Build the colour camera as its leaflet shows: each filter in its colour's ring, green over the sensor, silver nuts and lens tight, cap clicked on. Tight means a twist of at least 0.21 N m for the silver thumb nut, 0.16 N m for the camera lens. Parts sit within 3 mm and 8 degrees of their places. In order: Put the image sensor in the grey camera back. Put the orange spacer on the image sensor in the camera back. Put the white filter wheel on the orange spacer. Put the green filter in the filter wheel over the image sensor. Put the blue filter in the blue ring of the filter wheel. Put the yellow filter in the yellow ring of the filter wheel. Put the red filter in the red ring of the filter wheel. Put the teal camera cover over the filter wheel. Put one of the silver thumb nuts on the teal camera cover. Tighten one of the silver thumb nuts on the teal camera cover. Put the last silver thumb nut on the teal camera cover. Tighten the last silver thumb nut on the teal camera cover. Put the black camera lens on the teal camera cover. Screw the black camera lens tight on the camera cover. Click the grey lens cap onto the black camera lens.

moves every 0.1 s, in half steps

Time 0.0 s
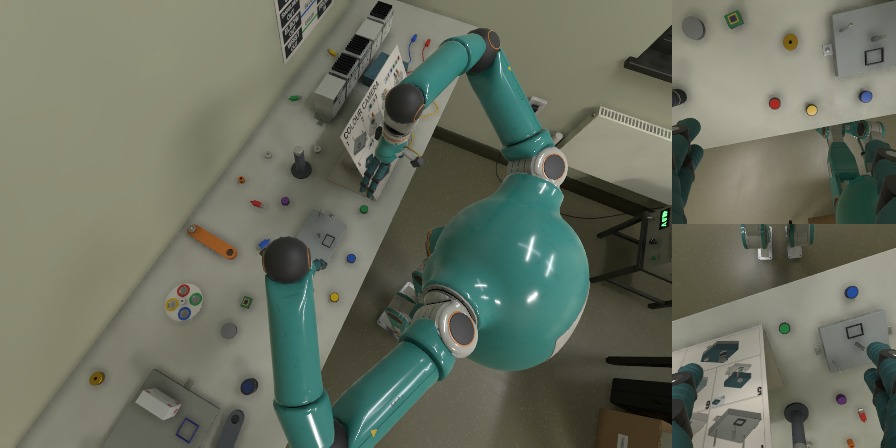C567 R533671361499600500435500424126t500425646i512574647m488574647e584627414 L483673285500600500566500575126t500575645i512426647m488426647e497644217

hold
R500502500 L500502500
R500504500e502496502 Le504490497
Re504488501 L500502500e507478493
R500502500e506480499 L500502500e511468490
Re508476499 Le511462490
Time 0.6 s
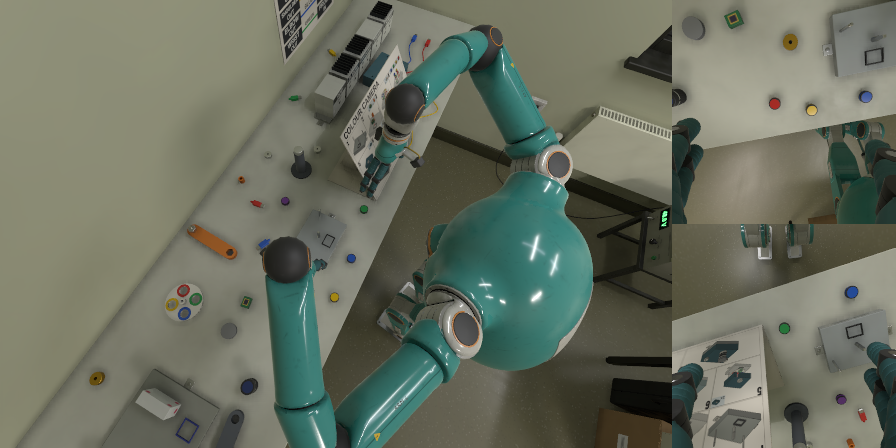C567 R533671361499600501435500424126t500425646i512574647m488574647e584624414 L483673285500600500566500575126t500575645i512426647m488426647e498640216

Re510474497 Le513458490
Re511472494 Le513454492
Re511474492 Le513454492
R500500500e513474490 L500500500e511458494
R500500500e513476490 L500500500e510464497
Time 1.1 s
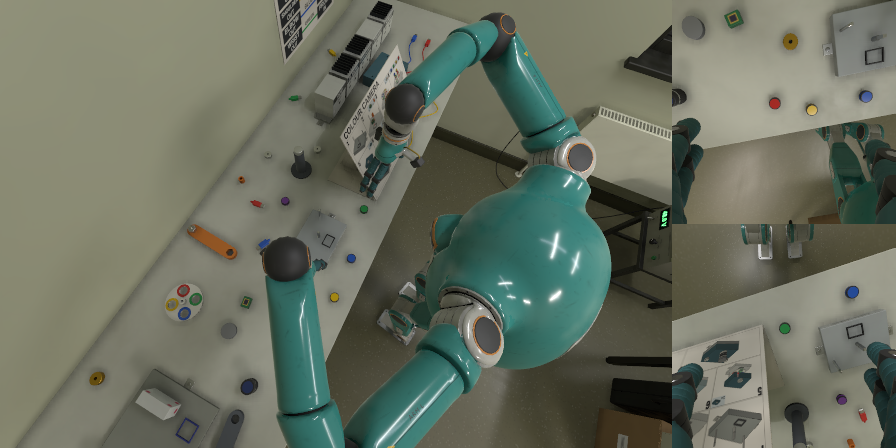C567 R533671361499600501435500424126t500425646i512574647m488574647e587616412 L483673285500600500566500575126t500575645i512426647m488426647e502628213

R502500500e509482493 L500498500e508474497
R502496500e507488495 Le506484497
R500500500
hold
hold
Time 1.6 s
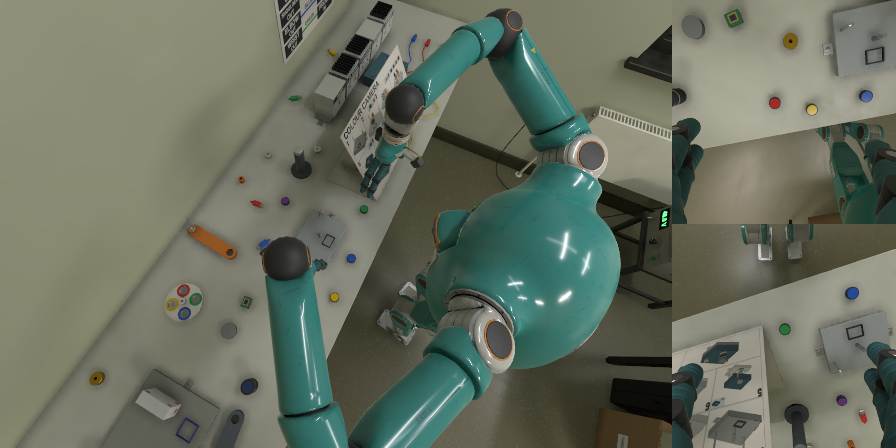C567 R533671361499600500435500424126t500425646i512574647m488574647e589614411 L483674285500600500566500575126t500575645i512426647m488426647e503624213

hold
hold
L500500500t500494500i500506500m500506500
L500502500t500488500i500512500m500512500
Lt500489500i500512500m500512500
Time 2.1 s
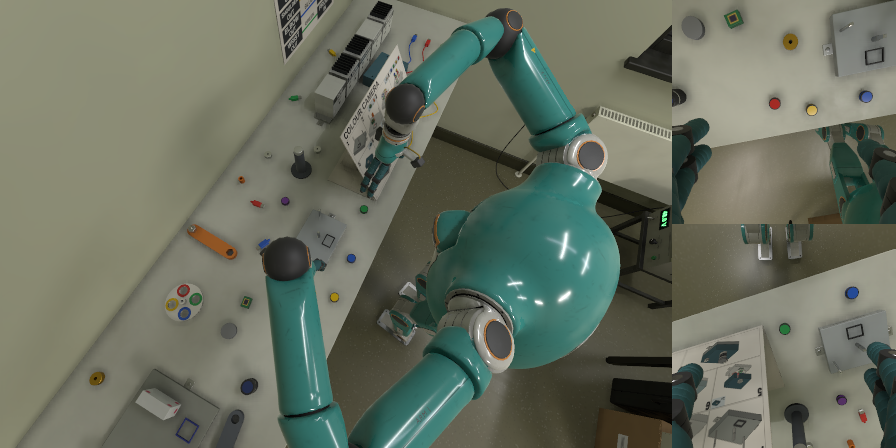C567 R533671361499600500435500424126t500425646i512574647m488574647e589614411 L483674285500600500566500575114t500566646i512435647m488435647e503624213

L500502500t500490500i500511500m500511500
Lt500493500i500511500m500511500
Lt500494500i500511500m500511500
L500498500t500495500i500511500m500511500
Lt500494500i500511500m500511500
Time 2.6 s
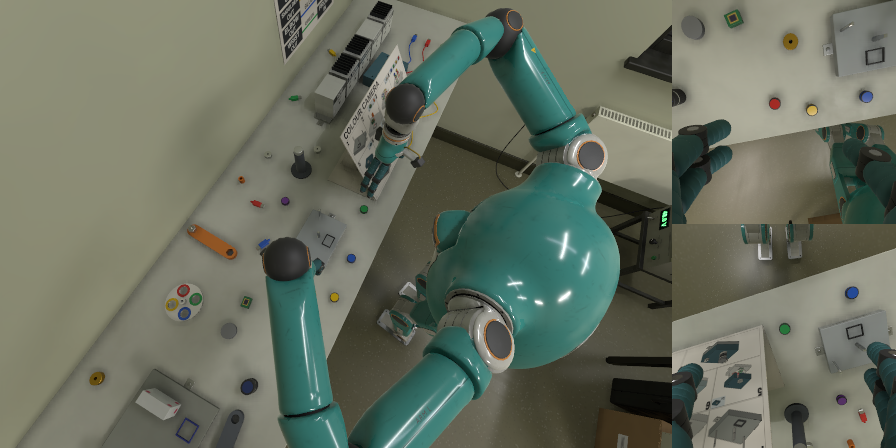C567 R533671361499600501435500424126t500425646i512574647m488574647e589614411 L483674285500600500566500575087t500556646i512452647m488452647e503624213

Lt500493500i500511500m500511500
Lt500492500i500511500m500511500
Lt500491500i500512500m500512500
Lt500491500i500510500m500510500
L498500498t500491500i500505500m500505500
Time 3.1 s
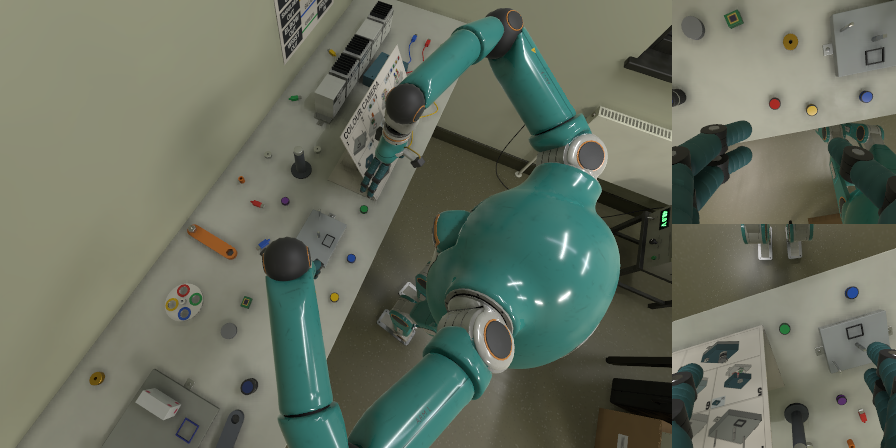C567 R533671361499600501435500424126t500425646i512574647m488574647e589614411 L483674285500600500566500575058t500543646i512468647m488468647e503624213

L495502497500498500500t500491500i500504500m500504500
L494502497500496500500t500489500
L491502495502496500500t500494499i500507499m500507499
L489502493502496500500i500501500m500501500
L487504492502494502500t500498500i500499500m500499500
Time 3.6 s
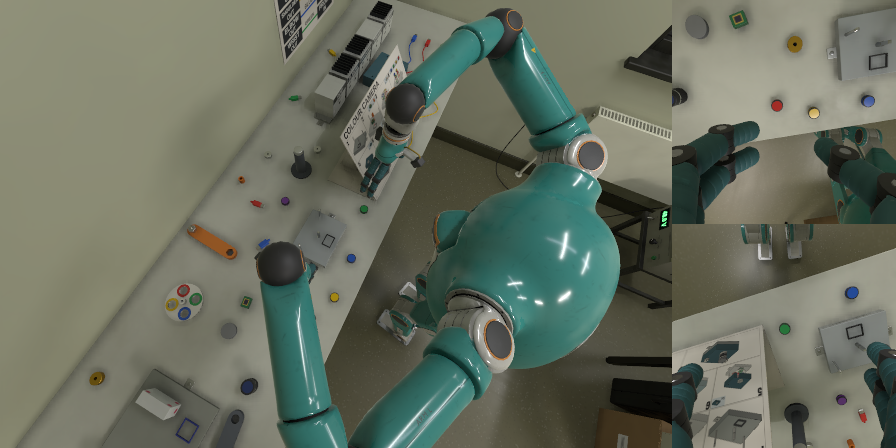C567 R533671361499600501435500424126t500425646i512574647m488574647e589614411 L481675284500600501563499577044t500533645i512472647m488472647e504624212

L485504492502492502500t500498500
L482506490502492500500
L480508489502492500500
L480508489502490500500
L478508487504490499500
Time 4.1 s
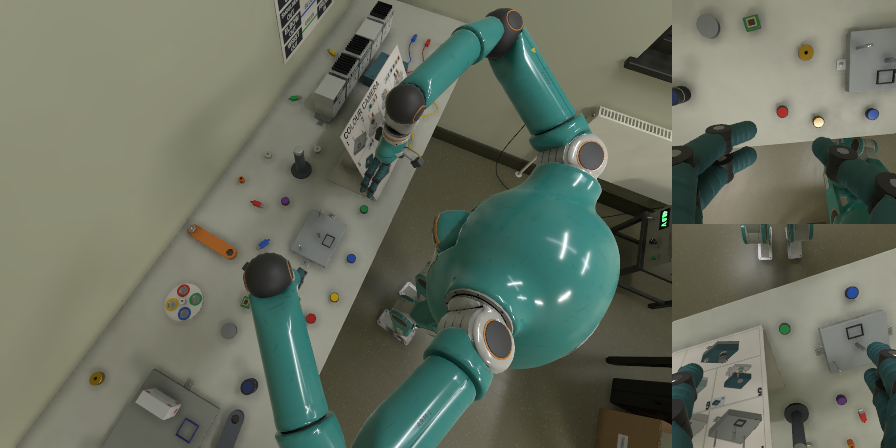C567 R533671361499600501435500424126t500425646i512574647m488574647e589614411 L475676281500600503556497583044t500531645i512470647m488470647e505625210

L476512485504490499500e500512488
L474514485504488499500e497516490
L474514487504488499500e497518492
L472518486504488499500e499516492
L472522486504488497500e499518492
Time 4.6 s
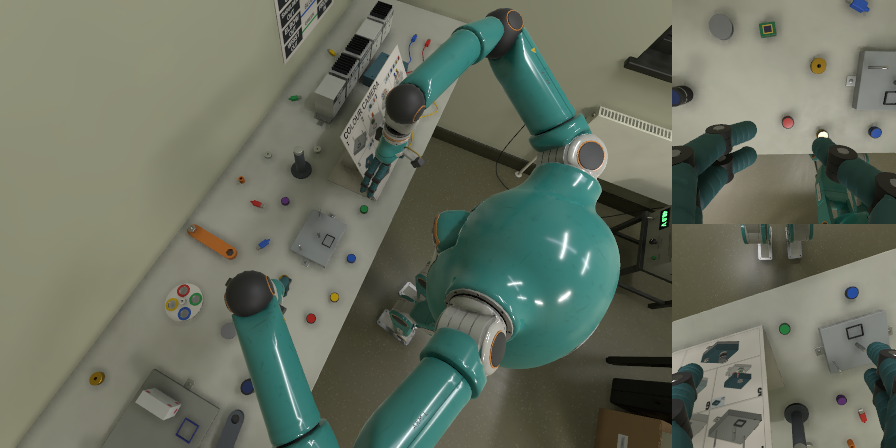C567 R533671361499600501435500424126t500425646i512574647m488574647e589614411 L468681277500600507547494588044t500531645i512470647m488470647e505629208

L474522485506488497500e499520492
L474524487506488497500e499522490
L472526490506488497500e495522495
L473530492506488497500e494522497
L473534494504490497500e492524499
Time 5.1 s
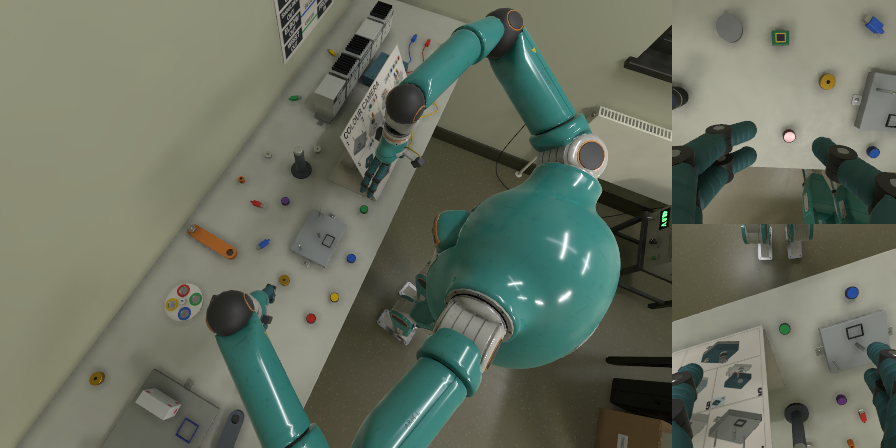C567 R533671361499600501435500424126t500425646i512574647m488574647e589614411 L460688274502599512536488593044t500531645i512470647m488470647e504635206

L473534498504490497500e490526501
L476538499505490495500e488528504
L478538503505492495500e487526506
L479538507503494495500e483526510
L479538509501494496500e484520512
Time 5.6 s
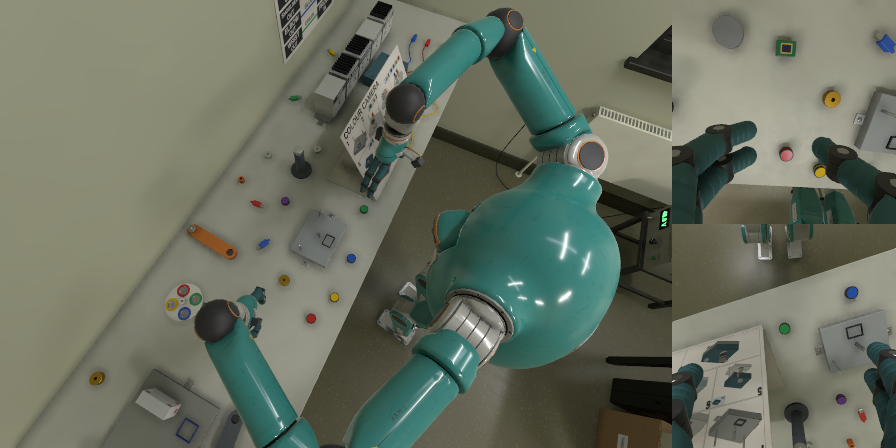C567 R533671360499600501435500424126t500425646i512574647m488574647e589614411 L454698274506599516528483594044t500531645i512470647m488470647e500642208

L479540511501494496500e482520515
L480538515502496498500e480518517
Re500502502 L482538517500498498500e481516521
Re500502500 L484536518500498498500e481512523
L485530520498498498500e483506523
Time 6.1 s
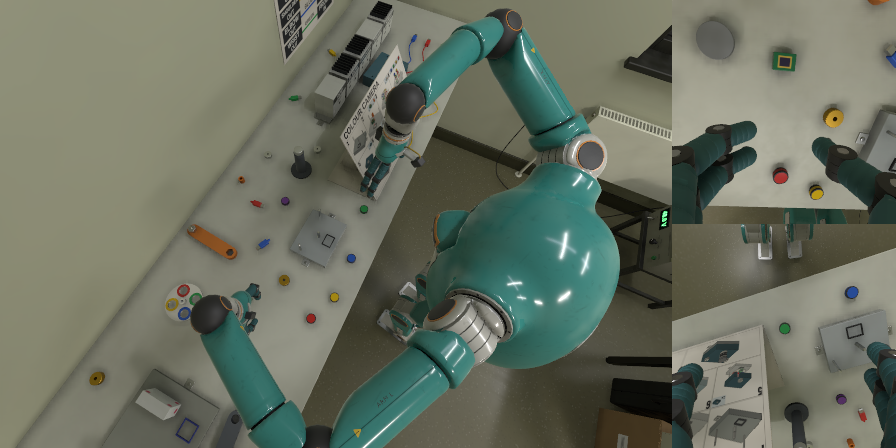C567 R533670361499600501435500424126t500425646i512574647m488574647e589614411 L449708278508598517524482595044t500531645i512470647m488470647e495647213

L485532520e480508527
L485530520496502499500e482504527
L484526518496502501500e482502527
L486522518496502503500e483502525
L486520518494502503500e484498527
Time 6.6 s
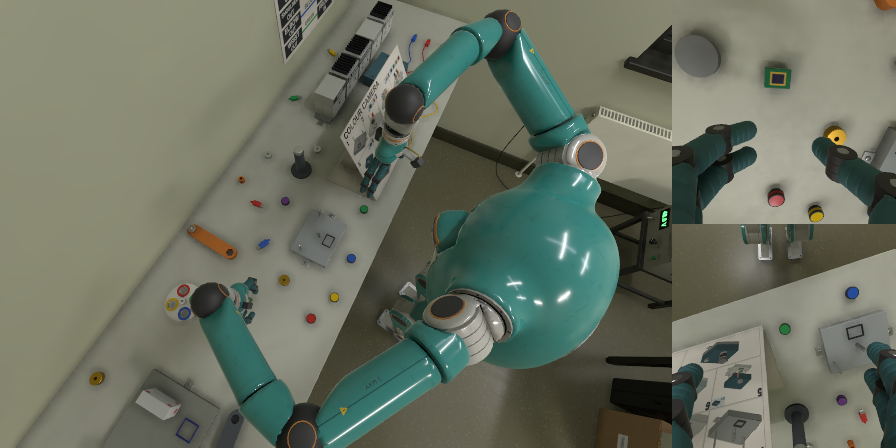C567 R533671361499600501435500424126t500425646i512574647m488574647e588615411 L444716284509599513525485596044t500531645i512470647m488470647e490648221

L484514516494502503500e485494526
L484512514494502503500e485496526
L486510512494502503500e489490524
L486510512495502505500e489490524
L485504510495502505500e491488521
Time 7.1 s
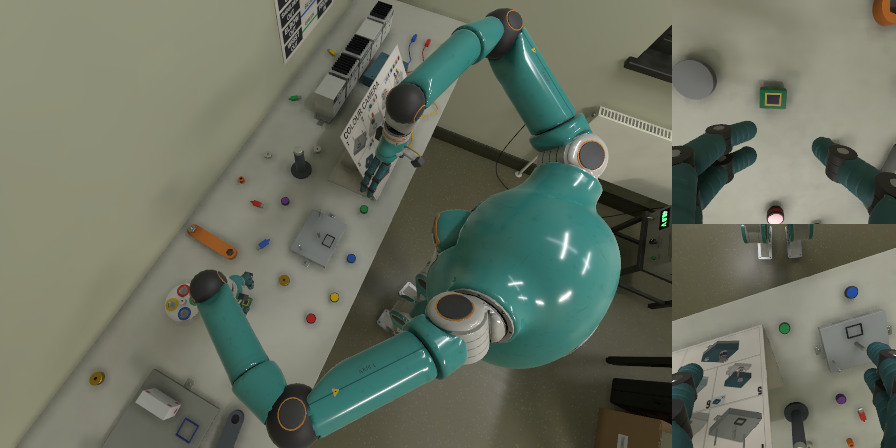C567 R533670361499600501435500424126t500425646i512574647m488574647e589614411 L440719287506600507527491596044t500531645i512470647m488470647e486646228

L487506506494502503500e491494519
L485500508495502505500e492492517
L487500506495502505500e494488517
L488498504495500505500e496486515
L490498501495500505500e496490513
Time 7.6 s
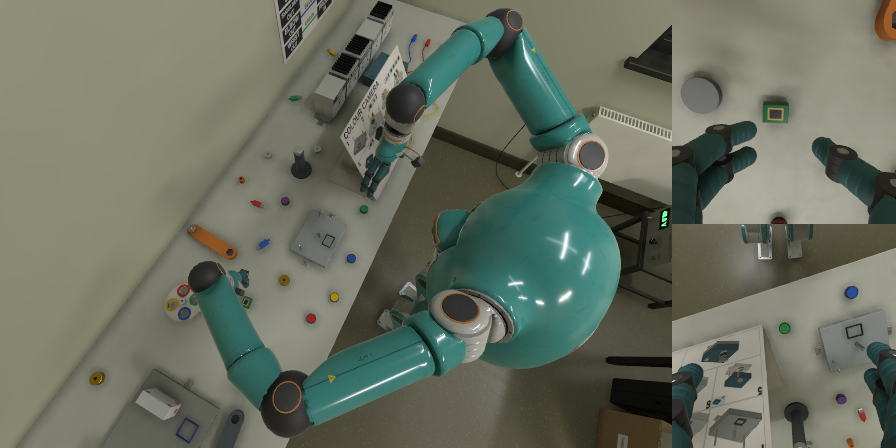C567 R534671361499600501435500424126t500425646i512574647m488574647e589614411 L436719288502600502528498596044t500531645i512470647m488470647e484643233

L492500501e495494511
L490498503498502502500e497494508
L494498501498502502500e499498504
L496498501498500502500e499496504
hold
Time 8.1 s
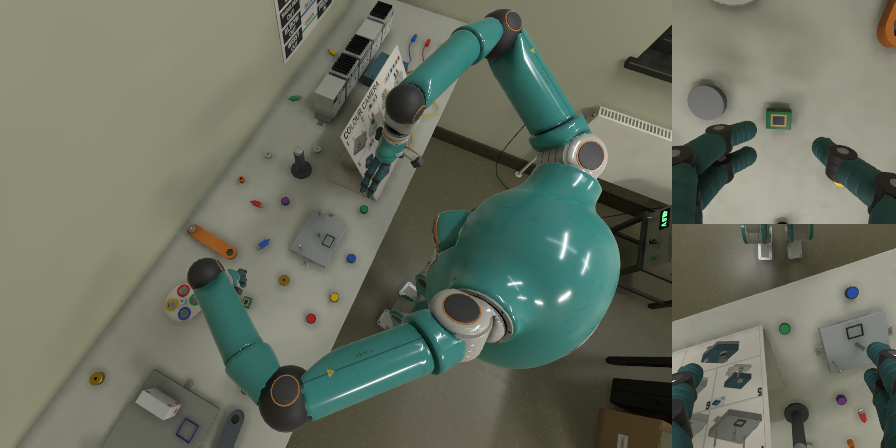C567 R533671361499600501435500424126t500425646i512574647m488574647e588615411 L435719289500600500529500596044t500531645i512470647m488470647e483642236

hold
hold
Rt500506500i500494500m500494500 L500540500
Rt500512500i500488500m500488500 L502572500
Rt500511500i500489500m500489500 L502554500
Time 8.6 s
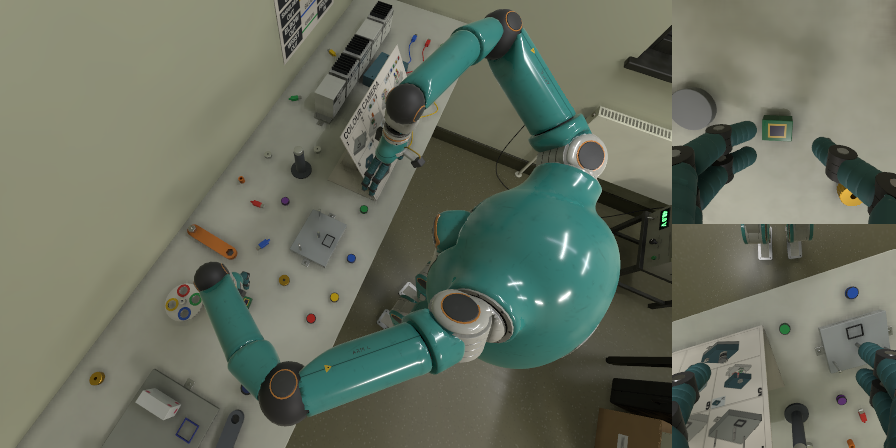C567 R533671361499600501435500424113t500434646i512565647m488565647e588615411 L435728289500600500529500596044t500531645i512470647m488470647e482645237

Rt500509499i500490499m500490499 L500516500
Rt500507500i500489500m500489500
Rt500506500i500489500m500489500
Rt500506500i500488500m500488500
Rt500507500i500489500m500489500
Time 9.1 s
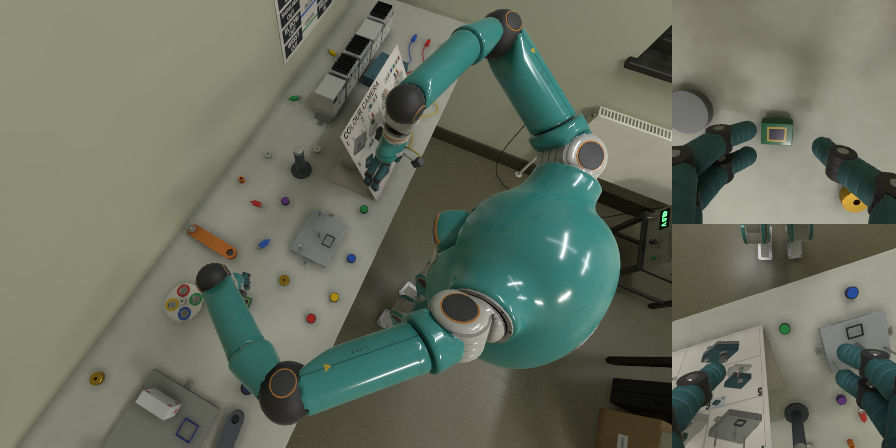C567 R533671361499600501435500424086t500445646i512548647m488548647e588615411 L435729289500600500529500596044t500531645i512470647m488470647e482646237

Rt500507500i500489500m500489500
Rt500508500i500488500m500488500
Rt500509500i500490500m500490500
Rt500509500i500495500m500495500
Rt500509500i500497500m500497500
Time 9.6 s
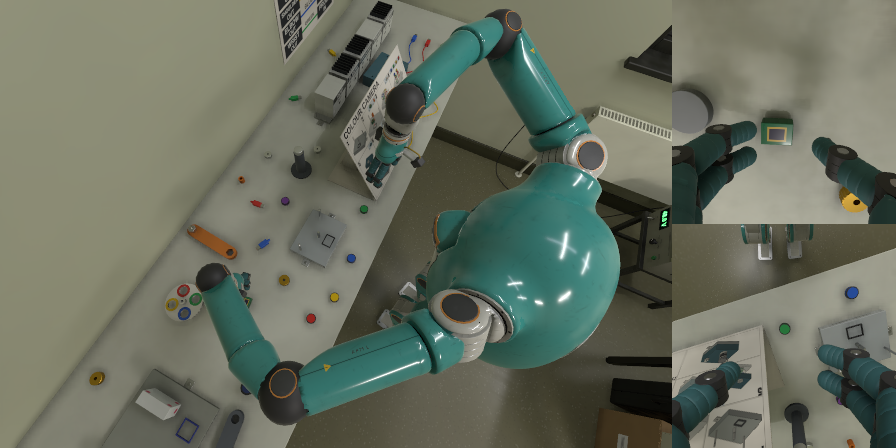C567 R533671361499600501435500424060t500457646i512535647m488535647e588615411 L435729289500600500529500596044t500531645i512470647m488470647e482646237

Rt500510500i500498500m500498500
Rt500505499i500494499m500494499
Ri500499500m500499500
Rt500502500 L501504496
L504508487
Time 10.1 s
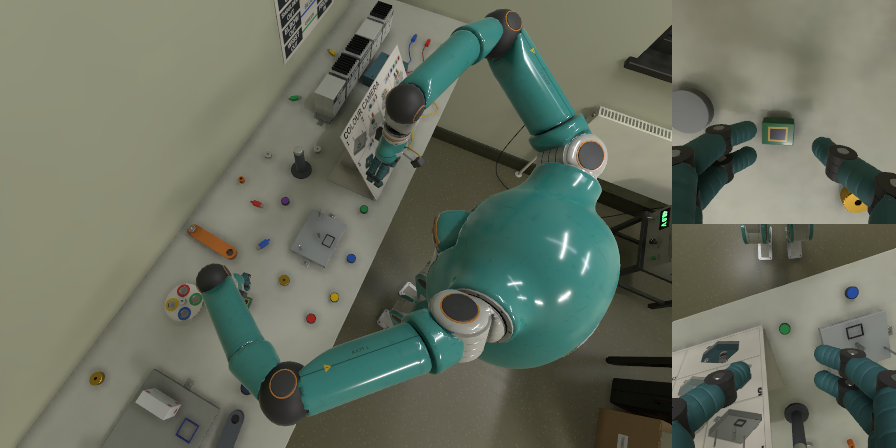C567 R533671361499600501435500424051t500465645i512532647m488532647e588615411 L435730288500600500529500596044t500531645i512470647m488470647e482646237

L504520487
L503530495
L502534500
L500530500
L500518500
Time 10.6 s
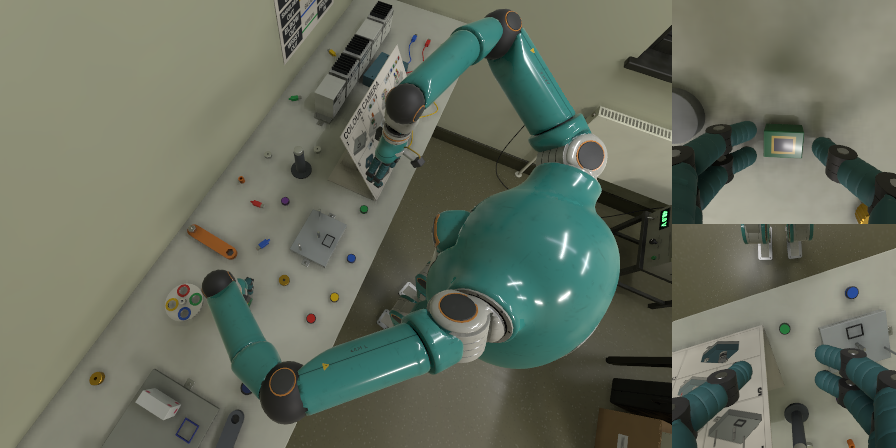C567 R533671361499600501435500424050t500466646i512533647m488533647e588615411 L436737287500600500529500596044t500531645i512470647m488470647e482649237

L500508500
hold
Lt500498500i500502500m500502500
Lt500490500i500510500m500510500
Lt500498500i500502500m500502500
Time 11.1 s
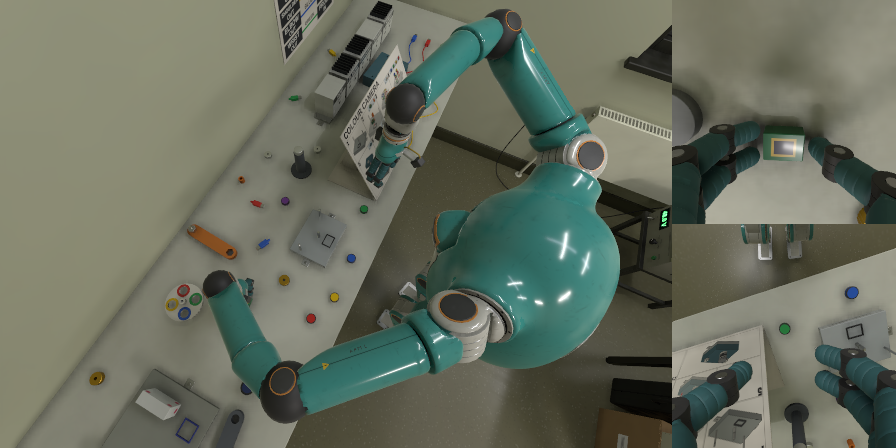C567 R533671361499600501435500424050t500466646i512533647m488533647e588615411 L435738287500600500529500596034t500526646i512475647m488475647e482650237

Lt500499500i500501500m500501500
Lt500495500i500505500m500505500
Lt500495500i500506500m500506500
Lt500495500
Lt500497499i500502499m500502499
Lt500491497i500506498m500506498
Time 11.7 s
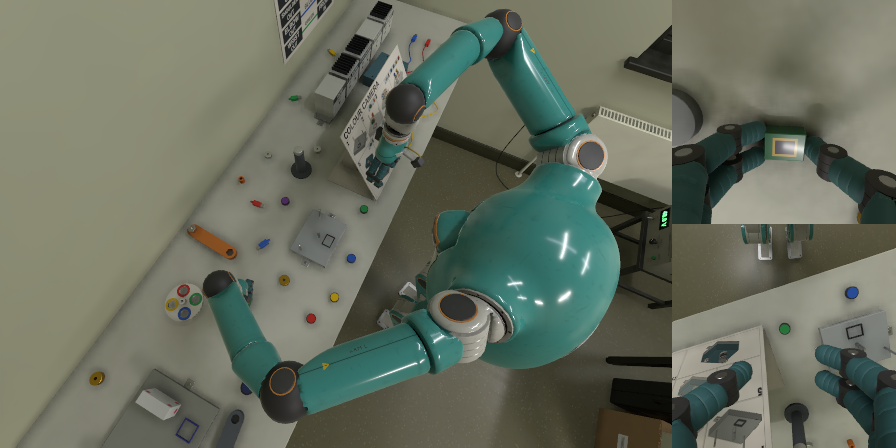C567 R533671361499600501435500424050t500466646i512533647m488533647e588615411 L435737287500600500529500596029t500524646i512478647m488478647e482649237

Lt500487495i500509497m500509497
Lt500487495i500510497m500510497
Lt500487496i500511497m500511497
hold
hold
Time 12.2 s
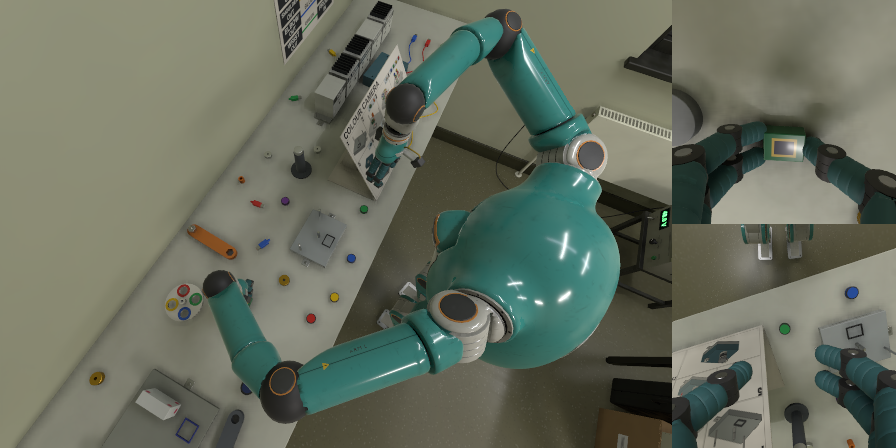C567 R533671361499600501435500424050t500466646i512533647m488533647e588615411 L435738287500600500529500596027t500522645i512478647m488478647e482649237

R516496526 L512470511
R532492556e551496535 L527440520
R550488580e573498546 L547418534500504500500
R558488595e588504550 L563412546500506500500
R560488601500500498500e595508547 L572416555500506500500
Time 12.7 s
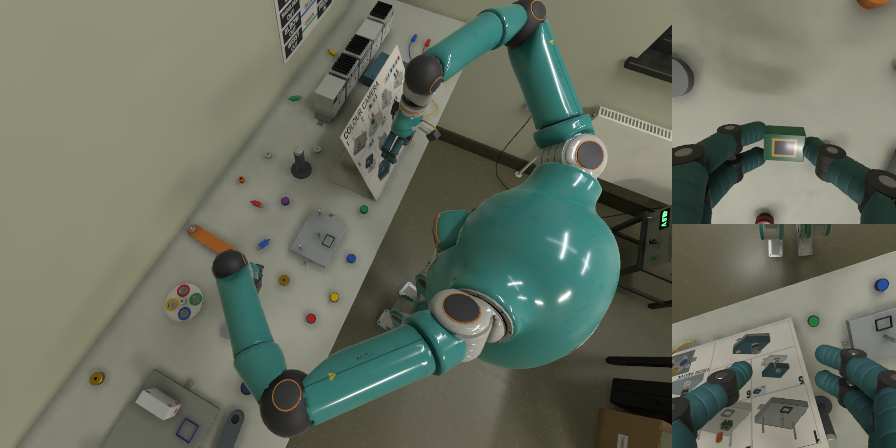C567 R545668380499600500435499424050t500466646i512533647m488533647e604615421 L447719295499600500532500595027t500523645i512478647m488478647e484642234

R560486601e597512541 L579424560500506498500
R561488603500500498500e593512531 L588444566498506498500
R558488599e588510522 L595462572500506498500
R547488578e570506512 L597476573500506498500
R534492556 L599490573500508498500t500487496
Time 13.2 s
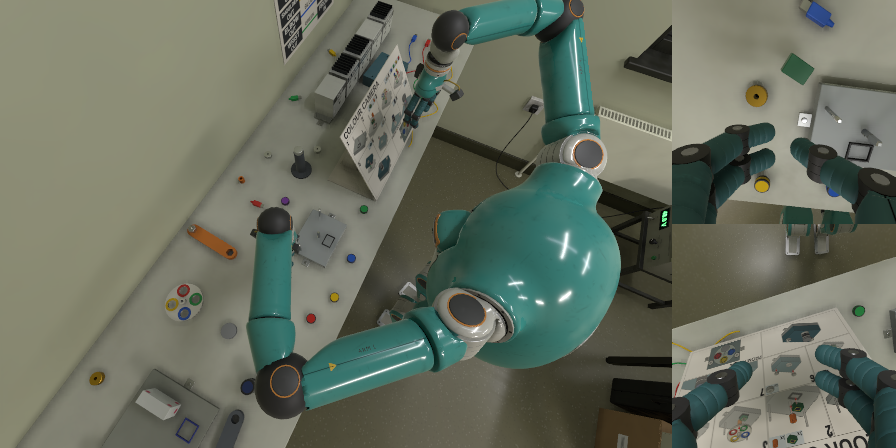C567 R560665405499600500435499424050t500466646i512533647m488533647e628618429 L473707315499600500538500593008t500512642i512487645m488487644e482637240

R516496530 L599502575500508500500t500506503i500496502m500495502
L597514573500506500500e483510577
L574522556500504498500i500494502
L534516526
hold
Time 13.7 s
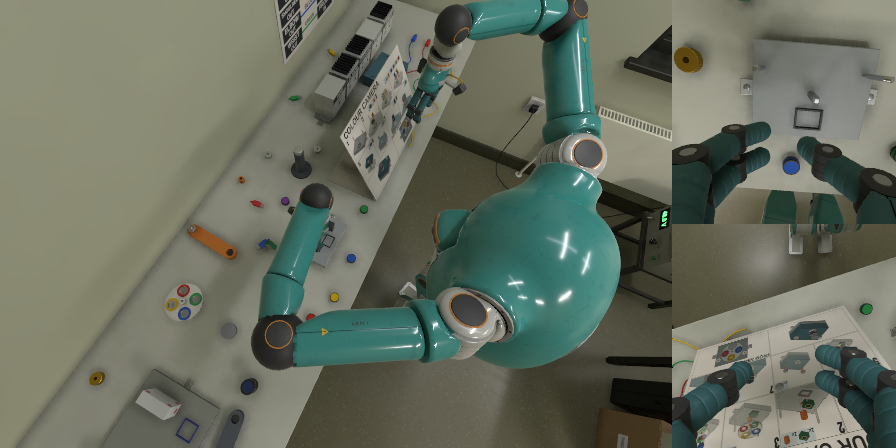C567 R561665407500600500435500424050t500466646i512533647m488533647e632618429 L491710329500600499541501591021t500519646i512481647m488481647e478640257

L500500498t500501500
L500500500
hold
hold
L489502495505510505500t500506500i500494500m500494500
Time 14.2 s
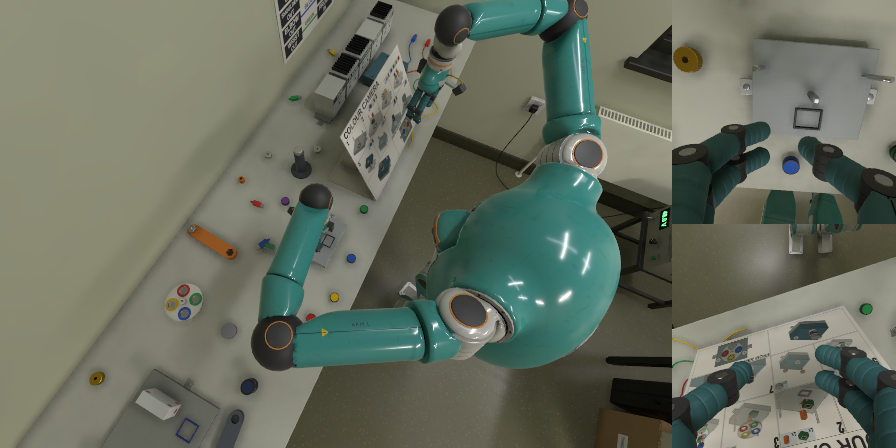C567 R561665407500600500435500424050t500466646i512533647m488533647e631618429 L490710329500600500542500591022t500520646i512481647m488481647e478640257

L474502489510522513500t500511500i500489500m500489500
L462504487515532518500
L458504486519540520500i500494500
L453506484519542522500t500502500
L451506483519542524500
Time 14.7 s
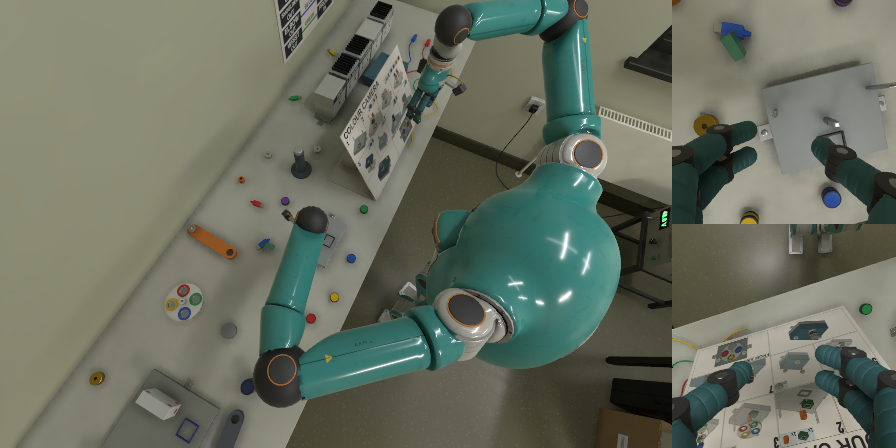C567 R561665407500600500435500424050t500466646i512533647m488533647e632618429 L479712325484597518571498571043t500531646i512471647m488470647e481639244

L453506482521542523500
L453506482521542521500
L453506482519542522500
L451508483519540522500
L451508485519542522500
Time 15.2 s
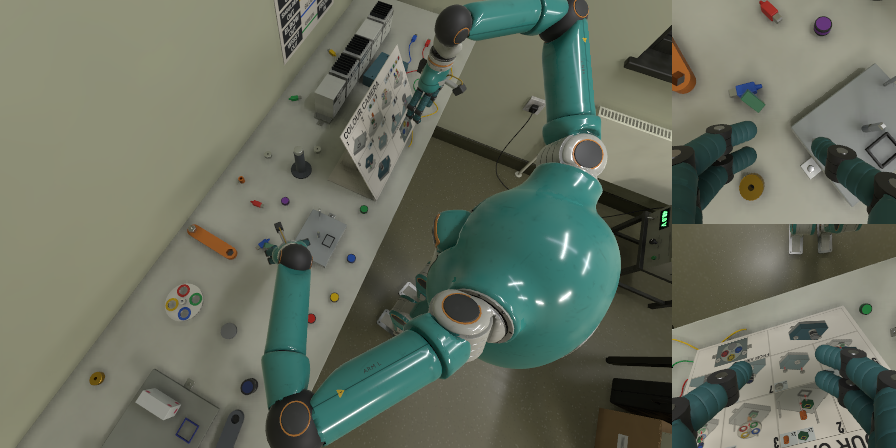C567 R561665407500600500435500424050t500466646i512533647m488533647e632618429 L465713321477587543593506537043t500531646i512470647m488470647e488638227

L451508485521542521500
L453508484521540521500
L456510486519538522500
L465514493515534518500
L473518498512528516500
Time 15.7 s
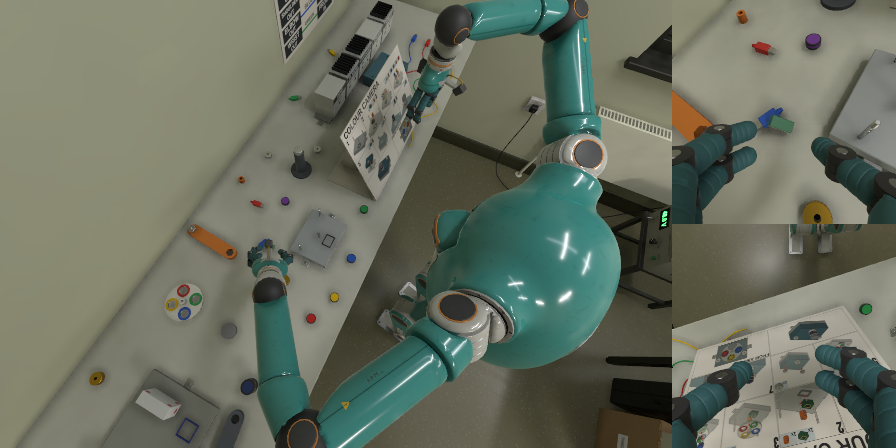C567 R561665407500600500435500424050t500466646i512533647m488533647e632618429 L454716318481574565598520505043t500531646i512470647m488470647e492638220

L480522501512524514500
L484524502512524512500
L489524508512524512500
L495526509510522513500
L499526510510522513500e504568487
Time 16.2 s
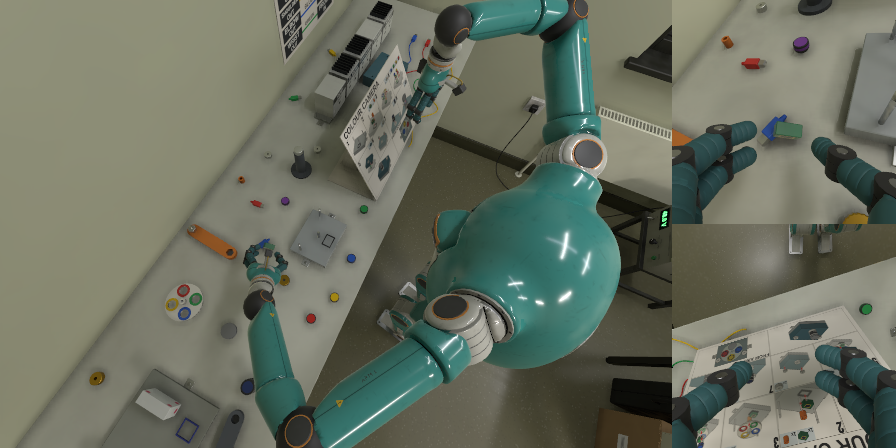C567 R561665407500600500435500424050t500466646i512533647m488533647e632618429 L451722320488565575594532487043t500531646i512470647m488470647e490647220

L497528510510516511500e507578489
L497538510505508505500e504566497
L498532512e499542506
L499520506e499524506
hold
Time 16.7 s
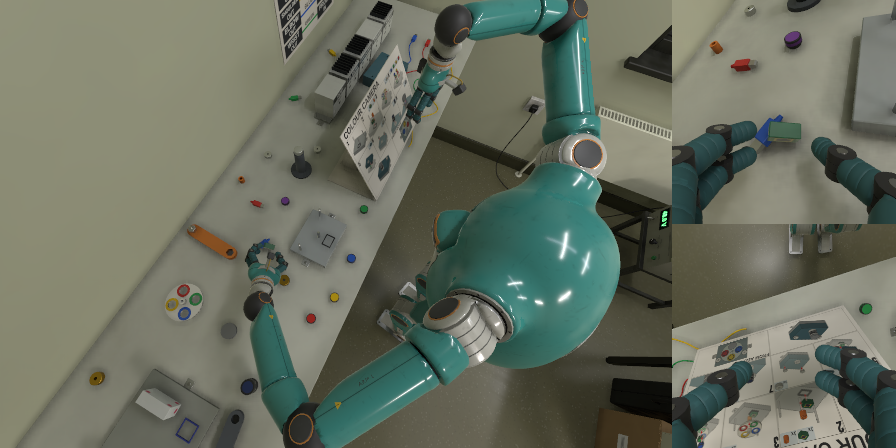C567 R561664407500600500435500424050t500466646i512533647m488533647e631618429 L450729323491562578592536482043t500531646i512470647m488470647e491661220

hold
L502502500
L501504506
L498514512e497520508
L497522519e498534512
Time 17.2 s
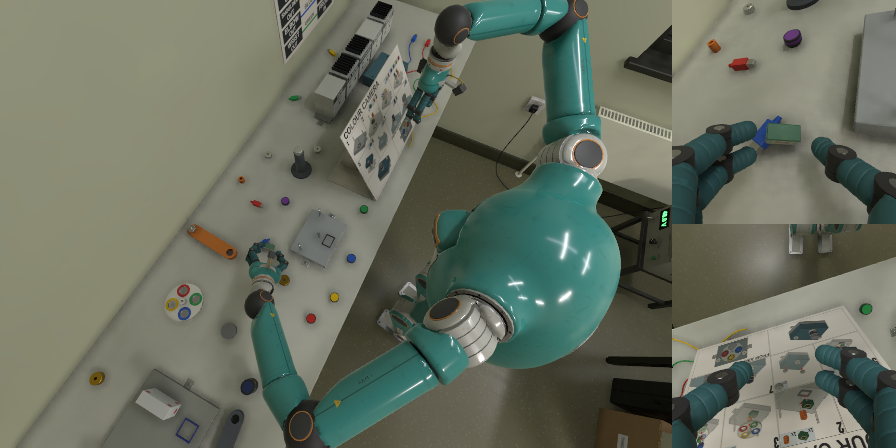C567 R561665407500600500435500424050t500466646i512533647m488533647e631618429 L450732324491563577592536482043t500531646i512470647m488470647e491664220

L497524521e498538514
L497518523e498532516
L499518518e498522514
L498510512e497510510
Le499504504
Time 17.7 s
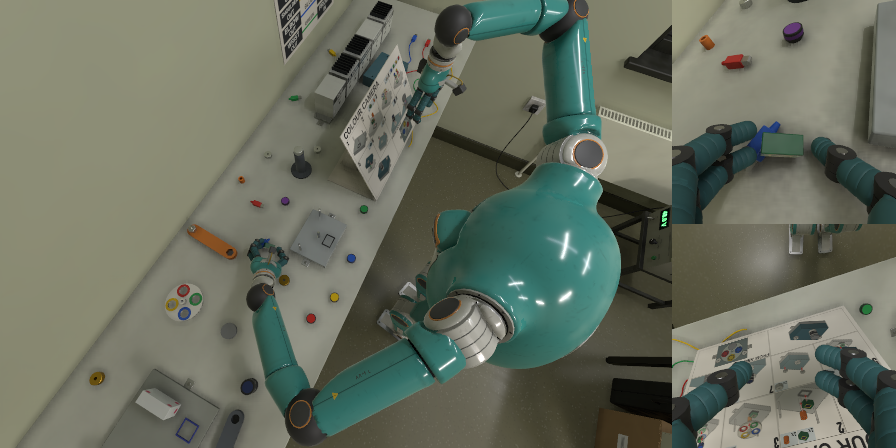C567 R561665407500600500435500424050t500466646i512533647m488533647e631618429 L450736329491562578592536482043t500531646i512470647m488470647e490671224

hold
Lt500497500i500504500m500504500
Lt500490500i500511500m500511500
Lt500496499i500503499m500503499
Lt500492498i500506498m500508498
Lt500487496i500510497m500512497
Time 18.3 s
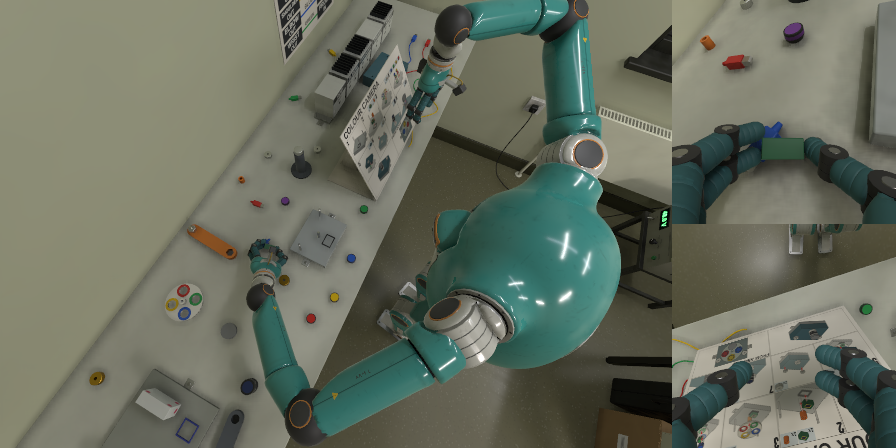C567 R561665407500600500435500424050t500466646i512533647m488533647e631618429 L449736329490562578592536482028t500522644i512478646m488475646e490671224

Lt500487496m500512497
Lm500512497
Lm500514496
Li500502500m500515496
Li500501500
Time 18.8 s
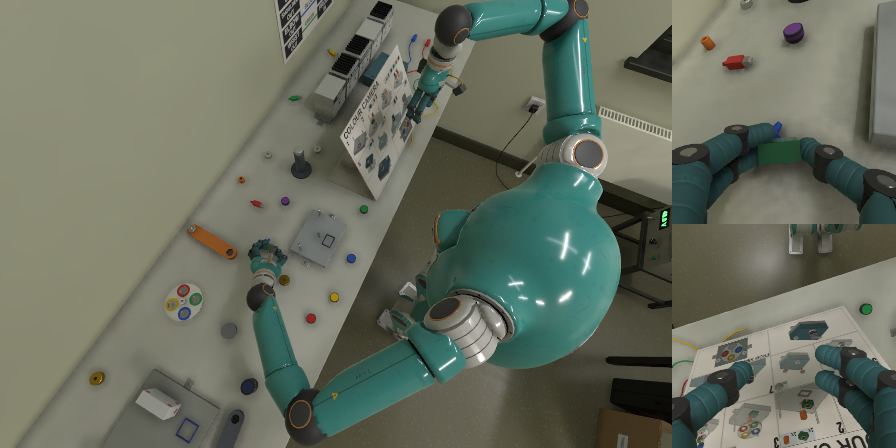C567 R561665407500600500435500424050t500466646i512533647m488533647e631618429 L450736329490562578591536482022t500519644i512485645m488475646e490671224

Lt500491497
hold
L500498500
L498492498
L495482491t500493498i500500501m500513497
L491478481t500495499i500498501m500512498
L486480472i500499500m500512497
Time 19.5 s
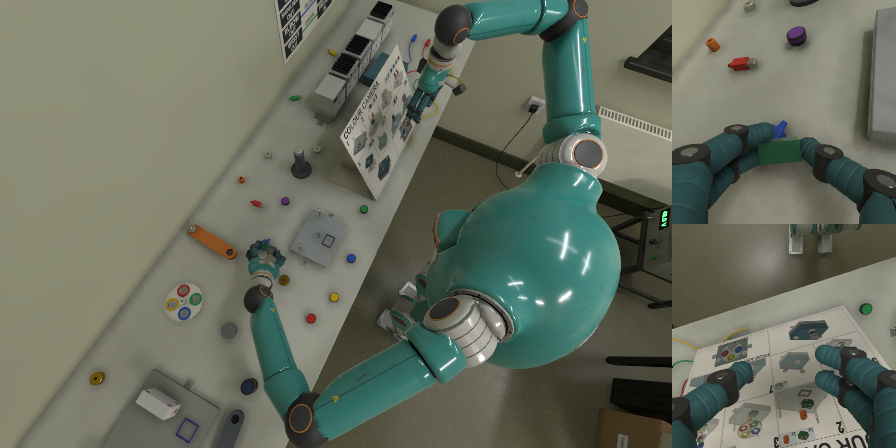C567 R561664407500600500435500424050t500466646i512533647m488533647e631618429 L449733327490562577592536482022t500519644i512484646m488476647e491669223

L483484466
L486490470m500511497e513506480
L488496475t500493498i500501500e512512484
L494498487e507506491
L497498496
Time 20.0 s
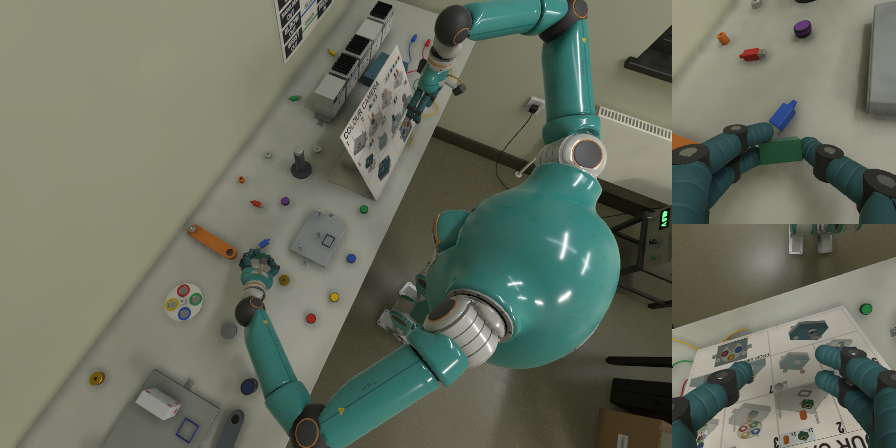C567 R561665407500600500435500424050t500466646i512533647m488533647e631618429 L445730320491562578592536482023t500520645i512484645m488476647e493669218

hold
L500502500
L500500500498498500500
L500498500488496500500
L500494500476494499500
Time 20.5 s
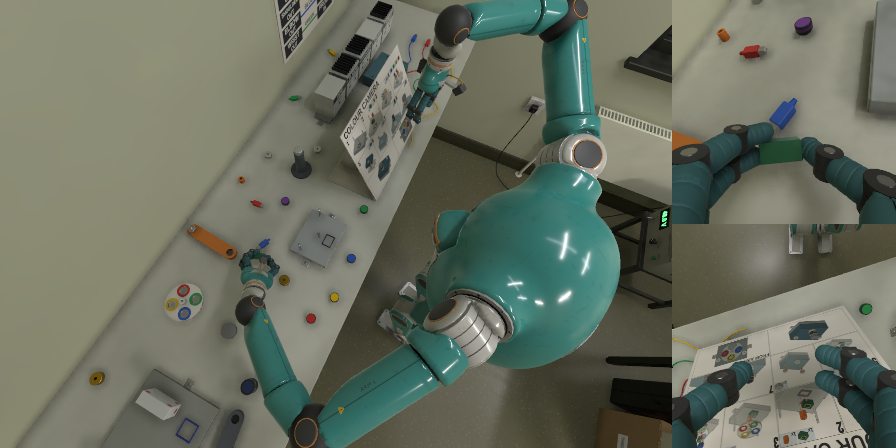C567 R561665407500600500435500424050t500466646i512533647m488533647e631618429 L445730319489565575592535482023t500520645i512484645m488476647e492667219

L500490500463490497500
L500488500453486498500
L495490497449484499500t500491497m500513496
L493494495449484499500t500490497i500502499m500514496
L495498497449484499500t500489496i500503499m500515495
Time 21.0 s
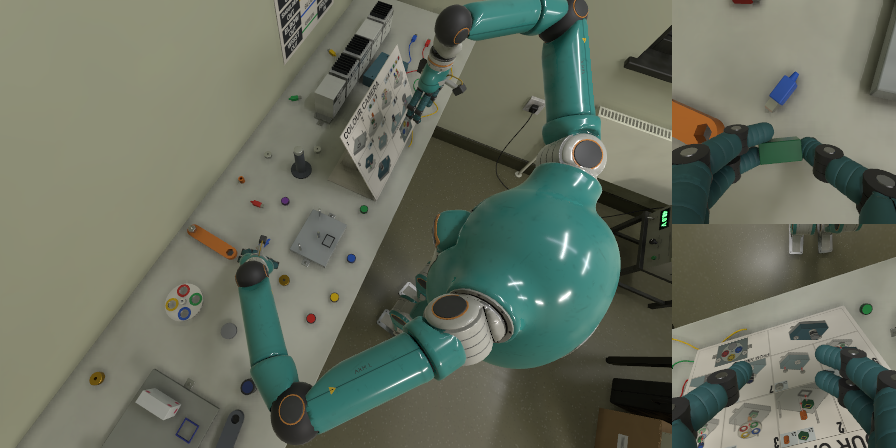C567 R561665407500600500435500424050t500466646i512533647m488533647e631618429 L444728318483590540595526481022t500520645i512484645m488476647e485656230

L496502499449484499500
L496506501449486499500
L498510502449486499500
L501512504449484499500
L501512504449484499500
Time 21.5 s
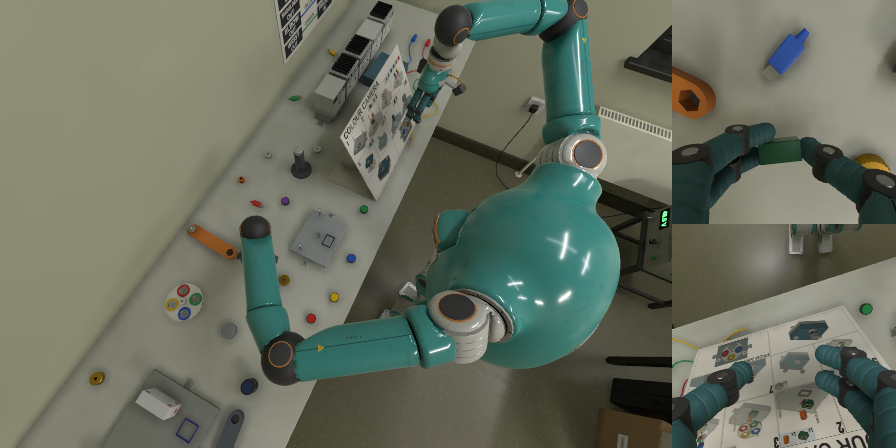C567 R561665407500600500435500424050t500466646i512533647m488533647e631618429 L443730316482598492598517486021t500519644i512485645m488476647e479660253

L501512506449486497500
L501514506449486497500
L501516506449486499500
L499516504451486499500
L501518504466490501500
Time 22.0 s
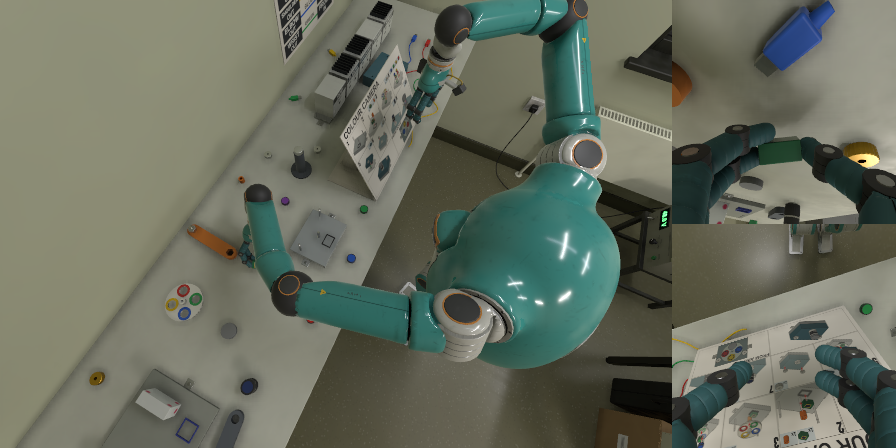C567 R561665407500600500435500424050t500466646i512533647m488533647e631618429 L443733316489583445599509494021t500519644i512485645m488476647e481666284

L502520502482496501500
L500514500t500491498i500499501
L500506500t500493498i500498501m500513496
hold
Lt500493498m500512496
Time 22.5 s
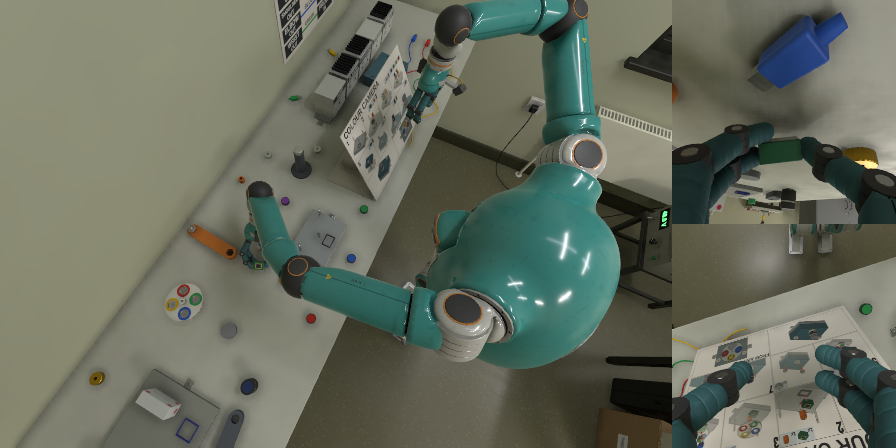C567 R561665407500600500435500424050t500466646i512533647m488533647e631618429 L443736316490578439599509495022t500520645i512484646m488476647e484668290

Lt500494498i500499500
L500504500
L500506500i500499500m500511497
L500506500
L500506500
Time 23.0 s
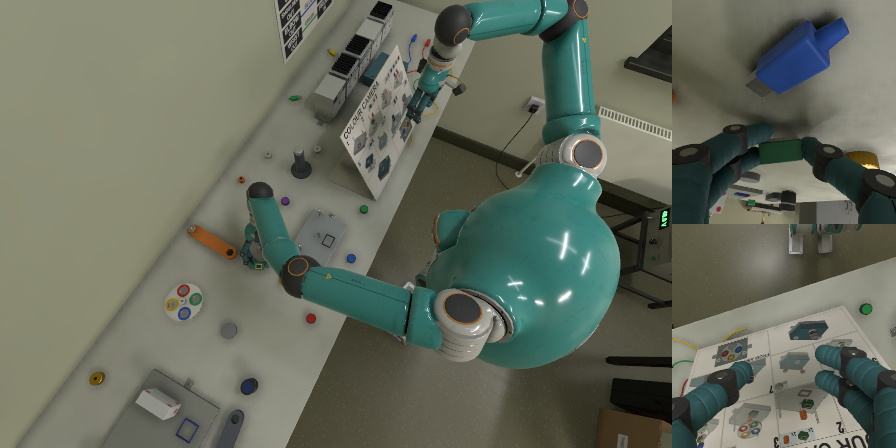C567 R561665407500600500435500424050t500466646i512533647m488533647e631618429 L443737316490578439599509495023t500520645i512483646m488476647e484669290

L500506500
L500500500t500493498i500501500m500512497
Lt500491497i500502500m500513496
hold
Lm500514496
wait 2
L500500502t500492498m500512497
Lt500496499i500501500m500506499
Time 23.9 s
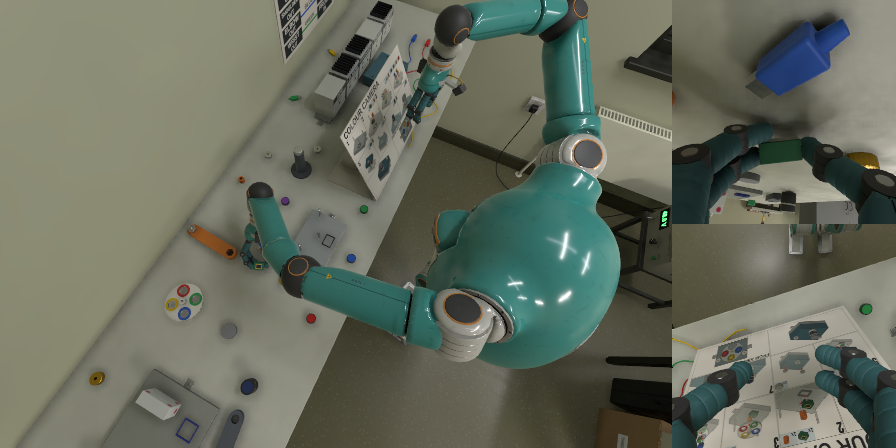C567 R561665407500600500435500424050t500466646i512533647m488533647e631618429 L443737317490578439599509495022t500520645i512484646m488476647e484669291

L501500504t500501500i500499500m500499500
L499500504t500502500i500498500m500498500
L499500504t500503500i500496500m500497500
L498498502t500504500i500495500m500497500
L496498503t500509500i500486500m500492499
